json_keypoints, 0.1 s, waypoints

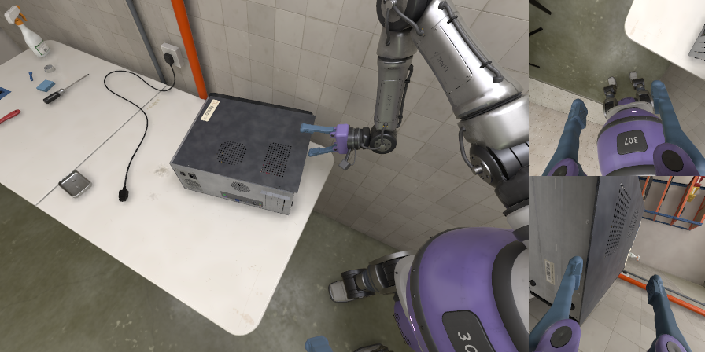R 272 -560 970, 83 -42 -36, 32 -17 93, 100. L 444 -16 1179, 0 0 -100, 0 -100 0, 100. Camera 506 -115 1571, -10 -50 -86, -98 21 0
{"right": {"points": [172.7, -509.6, 1013.1, 253.1, -550.2, 913.7, 291.7, -570.4, 1025.5]}, "left": {"points": [444.3, -16.6, 1299.1, 444.4, -76.5, 1179.0, 444.2, 43.5, 1179.2]}}

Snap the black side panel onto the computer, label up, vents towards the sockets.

{"right": {"points": [182.9, -512.8, 1019.7, 262.1, -553.0, 919.1, 302.2, -573.4, 1030.3]}, "left": {"points": [444.8, -15.8, 1298.4, 444.9, -75.7, 1178.3, 444.7, 44.3, 1178.4]}}
